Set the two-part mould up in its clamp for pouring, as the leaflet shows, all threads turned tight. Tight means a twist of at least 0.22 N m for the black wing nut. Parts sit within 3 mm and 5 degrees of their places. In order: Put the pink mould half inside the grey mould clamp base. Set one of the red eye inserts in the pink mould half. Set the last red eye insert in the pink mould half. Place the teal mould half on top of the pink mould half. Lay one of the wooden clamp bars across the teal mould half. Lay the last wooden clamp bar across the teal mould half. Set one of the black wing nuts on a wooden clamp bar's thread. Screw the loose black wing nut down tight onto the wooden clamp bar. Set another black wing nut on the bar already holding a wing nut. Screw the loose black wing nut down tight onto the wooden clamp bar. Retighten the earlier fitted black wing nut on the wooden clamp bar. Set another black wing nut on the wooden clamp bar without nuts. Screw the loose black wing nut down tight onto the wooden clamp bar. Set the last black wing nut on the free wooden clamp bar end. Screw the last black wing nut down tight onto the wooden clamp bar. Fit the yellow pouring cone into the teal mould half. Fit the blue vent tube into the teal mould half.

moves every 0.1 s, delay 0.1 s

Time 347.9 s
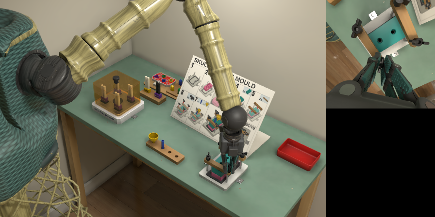C537 R561785534500600500600500491013e517634596

R500499500500553500500e495515519
R500499500500553500500
R500499500500552501500e496513514
R500499500501552500500e497513513
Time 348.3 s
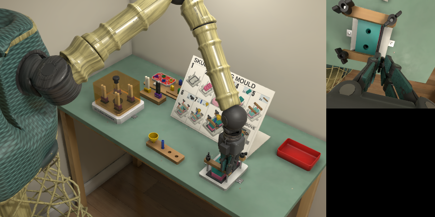C537 R561785534500600500565499424013e515641604

R500499500500553500500
R500499500500553500500e497510510
R499499500500550500500
R499499500500533500500e498506505
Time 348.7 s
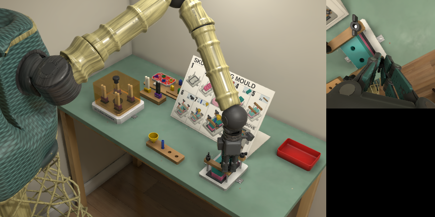C537 R561785534500600499492499400013e513646609

R499499500500513500500
hold
hold
R499499500500500500533
hold
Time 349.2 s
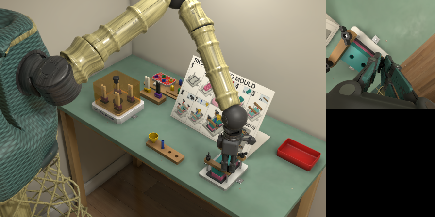C537 R561785534500600499473499404013e513648610

hold
hold
R500499500500498500500
R500499500500481500500e501497497
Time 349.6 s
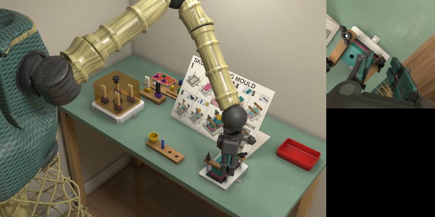C537 R561785534500600499473499404046e513647610

R500499500500460500500
R499500500500450500500e503490491
R499500500500448500500e503491491
R499500500500447500500e503490490
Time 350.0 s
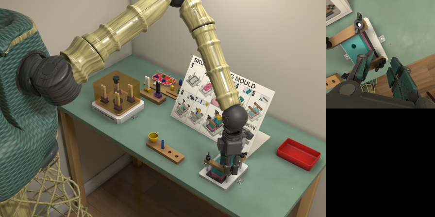C537 R561785533500600499520500402046e514645608

R500499501500447499500
R499499500500448499500e503487487
R499499500500448500500
R499499500499447500500e504487485
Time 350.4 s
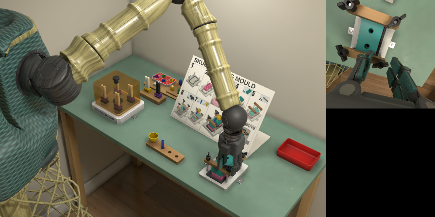C537 R561785534501600500583499445046e515639602

R500499501499446500500
R499499500500446500500e505484479
R499499500500446500500
R499499500500445499500e505483474
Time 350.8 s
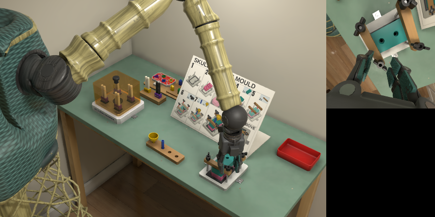C537 R561785534500600500598500521046e517633595

R499499500500444499500
R500499500499444500500
R500499499499443500500
R500499500500441500500e505482460
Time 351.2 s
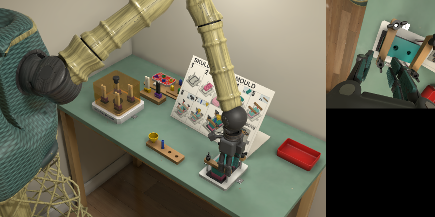C537 R561785534500600500551500586046e519625582

R499499500500440500500
R499499500500440500500e504486460
R499499500500440499500
R499500500500440499500
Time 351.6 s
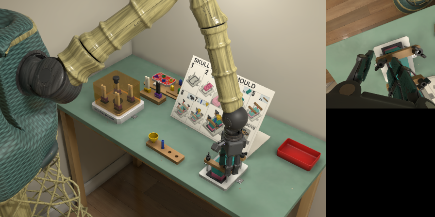C537 R561785534499600500466499594046e521618564

R499500500499440500500e502493468
R499499500499440500500
R499499501500440500500e501496473
R499499500500440500500
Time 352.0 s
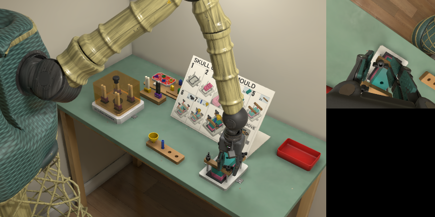C537 R561786534499600500405499532046e522614548

R499500499499440499500
R500499500500440499500
R499499501500440500500
R499499500499440500500e501500478
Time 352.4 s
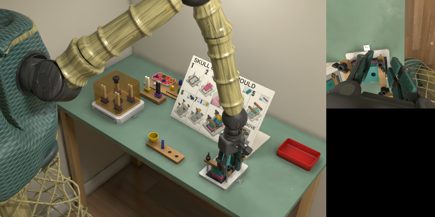C537 R561786534500600500416500445046e522613537

R499500500499448500460
R500500501500470500460
R500500500500491500460
R499499499500499500475
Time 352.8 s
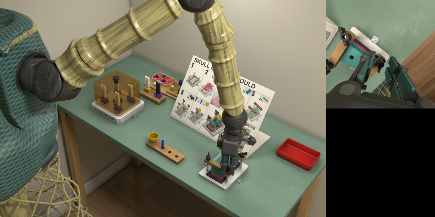C537 R561786534500600500472500404025e523614528

R499499500
hold
hold
hold
R499499500500524500500
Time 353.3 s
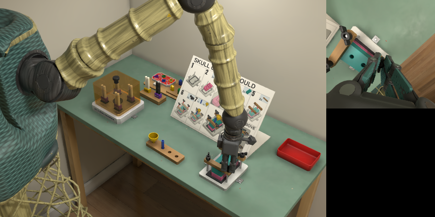C537 R561786534500600500473500404013e523614528

R499499500500548500500e499499523
R499499500500558500500
R499499500500558500500
R499499500500557500500e500501528
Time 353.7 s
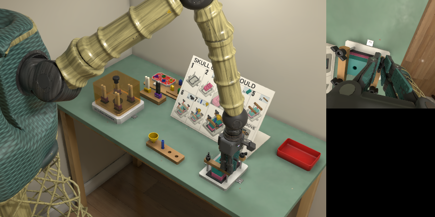C537 R561786534500600500426500432013e522614535

R499499500500557500500
R499499500500558500500
R499499500500558500500
R499499500500557501500e498505533
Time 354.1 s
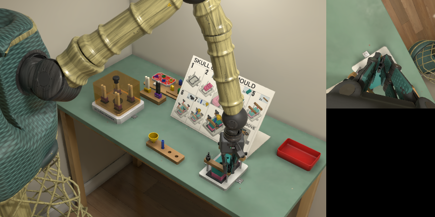C537 R561786534500600500401500511013e522614545

R499499500500557501500e498507536
R500499500500557500500e497509538
R500499500500557500500
R500499500500557500500e496514543
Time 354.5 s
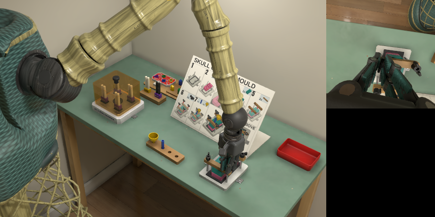C537 R561786534500600500443500582013e522617559

R500499500500556500500
R500500501500556500500e495518544
R500500500500557500500
R500500500500557501500e494521540
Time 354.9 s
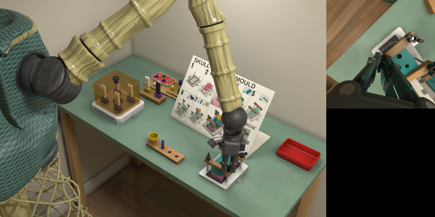C537 R561786534500600500524500597013e520623577

R500500500501557501500e494521536
R500500500500556500500
R500500500500555500500e495519528
R500500500500553500500
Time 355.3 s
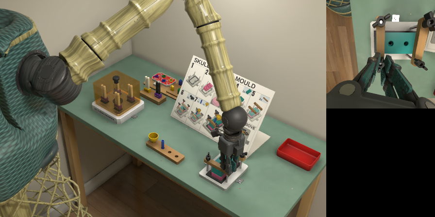C537 R561786534500600500589500546013e517631592

R500500500500552500500e496517520
R500500500500552500500
R500500500500552501500e496515517
R499500500501552501500e496515517
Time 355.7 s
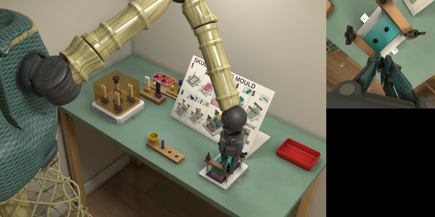C537 R561786534501600500595499470013e516638601

R499500500500552500500
R499500500500552500500e497511511
R499500500500552500500
R499500500500552501500e497511510
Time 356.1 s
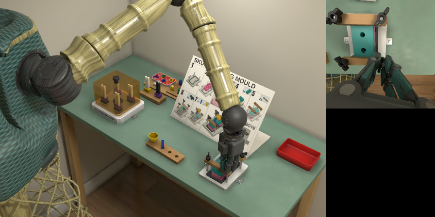C537 R561786534500600500547500412013e514644607

R499500500501552501500
R499500500500550500500e498511508
R499500500500533500500
R499500500500513500500
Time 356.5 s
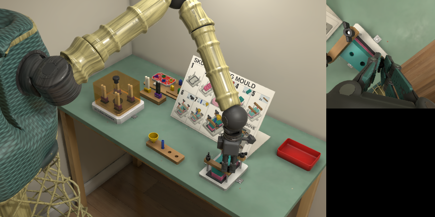C537 R561786534500600500473500404013e513648610

hold
hold
R499500500500500500533
hold
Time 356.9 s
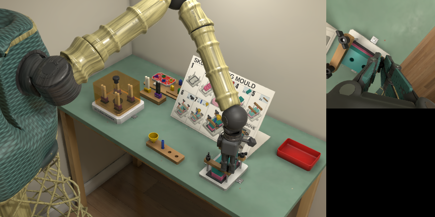C537 R561786534500600499462500407013e513648611

hold
hold
hold
hold
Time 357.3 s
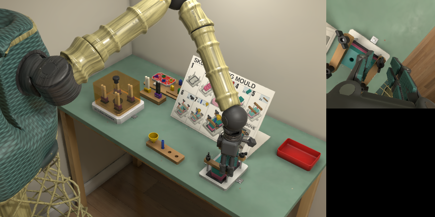C537 R561786534500600500462500407046e513648611

R500499500500497500500
R500499500500480500500e501498498
R499500501500461500500
R499500501500450500500e502491493
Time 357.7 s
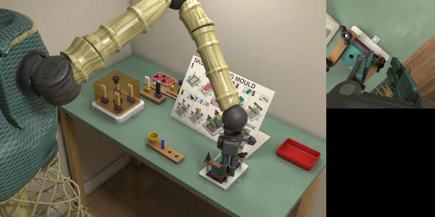C537 R561786533500600500482500402046e513648610

R499499500500447499500
R500499500500447499500e503490490
R499499500500448500500
R500499500499448500500e503490489
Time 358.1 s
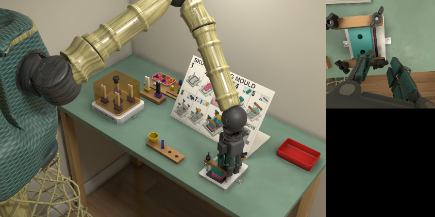C537 R561786534500600500556500417046e514644606

R500499500499448499500e503489488
R499499500500447499500
R499499500500447500500e504487484
R499500500500448500500
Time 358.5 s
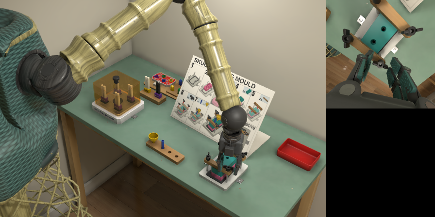C537 R561786534501600500598499480046e516638601

R499500500499448500500e504486482
R499499500499446500500e504484479
R499499500500445500500e505483476
R499499500500444500500
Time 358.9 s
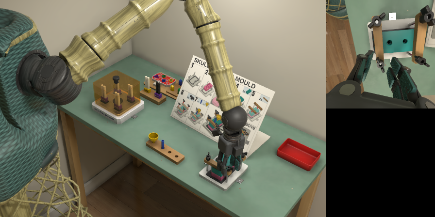C537 R561786534500600500583500556046e517632593

R500499500500443499500e505481468
R500499500500441499500
R499499501499440500500
R499499500499440500500
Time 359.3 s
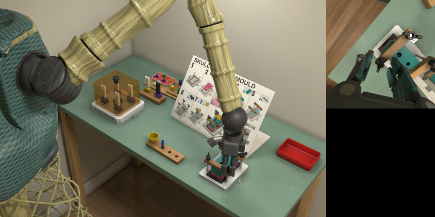C537 R561786534500600501512499599046e520624578

R500499500500440500500e505485459
R500499500500440500500
R499499500500440499500
R499499500500440499500e502492465
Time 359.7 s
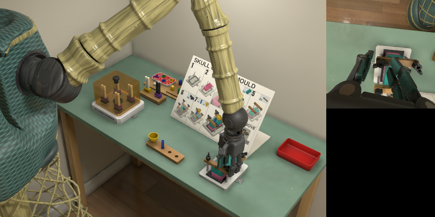C537 R561786534499600500430499571046e522617561

R499499500499440500500
R499499500499440500500
R499499501500440500500
R499500500500440500500
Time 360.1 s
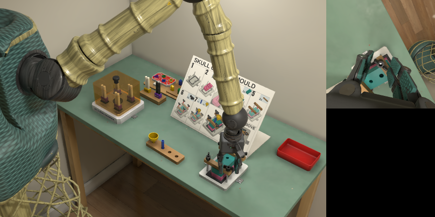C537 R561786534500600500401500489046e522614547

R499500500500440500500
R499499500500441499500e500499477
R500499500499446499460
R499499500499467500460
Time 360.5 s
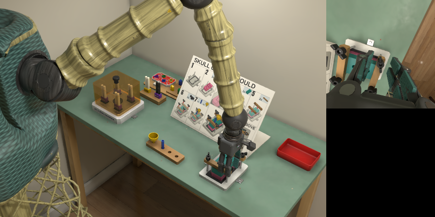C537 R561786534500600500446500416045e523614535

R499499500500489500460
hold
hold
hold
hold
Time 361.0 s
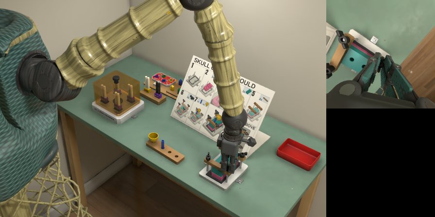C537 R561786534500600500463500407013e523614532

hold
R499499500500524500500
R499499500500547500500
R499499500500557500500
R499499500500558500500
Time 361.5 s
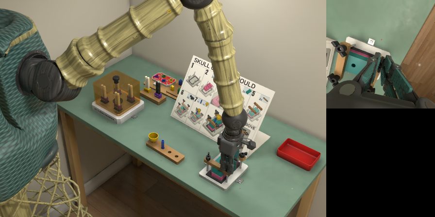C537 R561786534500600500434500424013e523614535

R499499500500558501500
R499500500500558501500e500503530
R499500500500558500500
R499500500500558500500e498506535
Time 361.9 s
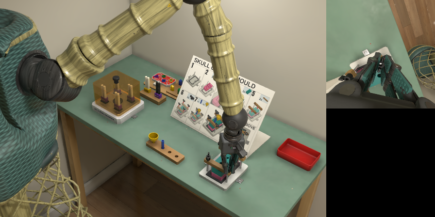C537 R561786534500600500400500500013e522614545

R499500500500558501500
R499500500500558501500
R499500500500557501500
R499500500500557501500e496514544
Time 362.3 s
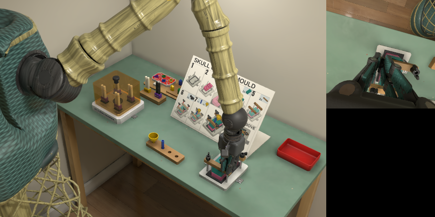C537 R561786534500600501435500576013e522617559

R499500500500557501500
R499500501500557501500e495520547
R499500500500557501500
R499500500500557501500e494522542
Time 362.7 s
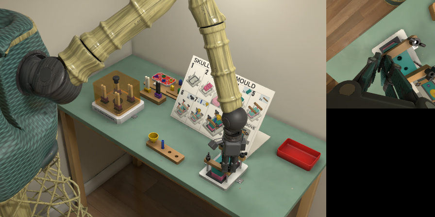C537 R561786534500600501514499599013e520623576

R499500500500556501500
R499500501500555501500e494521533
R499500500500555501500
R499500501500554501500e495519526
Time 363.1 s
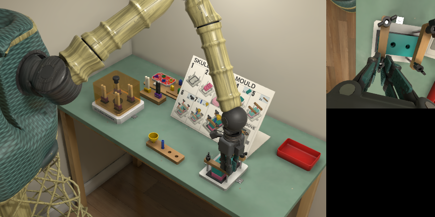C537 R561786534500600501583499556013e518631591

R499500500500553501500
R499500501500553501500e495516520
R499500500500552500500
R499500501500552500500e496515516
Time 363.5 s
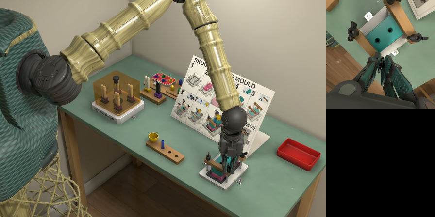C537 R561786534500600500598500480013e516638601

R499500500500552501500
R500500500500553501500e497513512
R499500500500552500500e497513511
R499500500500552500500e497512511
